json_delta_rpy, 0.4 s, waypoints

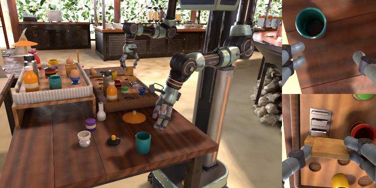R 326 -305 927, 0 0 -100, 100 0 0, 48, tips 0 -33 145, 12 29 146, -12 35 146. L 512 259 867, 31 -14 -94, -42 -91 0, 70, tips 0 44 146, 12 -43 146, -12 -43 147. Base. Camera 946 832 1259, -49 -79 -37, -85 52 3

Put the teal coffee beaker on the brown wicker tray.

{"right": {"position": {"x": -25.7, "y": 9.9, "z": -43.7}, "rotation": {"roll": 0.4, "pitch": 0.0, "yaw": 0.5}, "grip": 0.26, "thumb": {"thumb_x": 0.0, "thumb_y": 4.3, "thumb_z": -0.6}, "index": {"index_x": 0.0, "index_y": 0.2, "index_z": -0.1}, "middle": {"middle_x": 0.0, "middle_y": -7.7, "middle_z": -1.3}}, "left": {"position": {"x": 62.0, "y": 8.0, "z": -13.2}, "rotation": {"roll": 0.1, "pitch": -0.1, "yaw": 0.1}, "grip": 0.57, "thumb": {"thumb_x": 0.0, "thumb_y": 0.5, "thumb_z": 0.0}, "index": {"index_x": 0.0, "index_y": -0.6, "index_z": 0.0}, "middle": {"middle_x": 0.0, "middle_y": -0.7, "middle_z": 0.0}}, "base": {"forward": -0.1, "left": -0.5, "turn_left": 0.0}}
